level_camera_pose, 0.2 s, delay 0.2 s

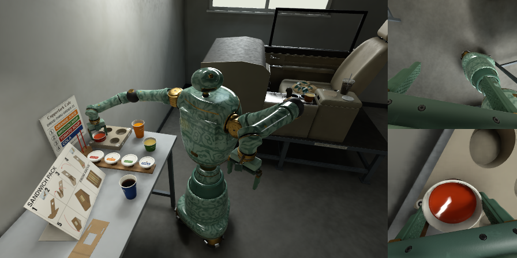R -674 1009 1316, 0 100 0, 81 0 58, 90. L 199 701 639, 0 100 0, -73 0 68, 110. Base. Camera 1072, 0 58 81, 100 -1 0
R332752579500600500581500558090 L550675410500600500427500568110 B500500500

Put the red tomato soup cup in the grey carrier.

R332752579500600500581500558110
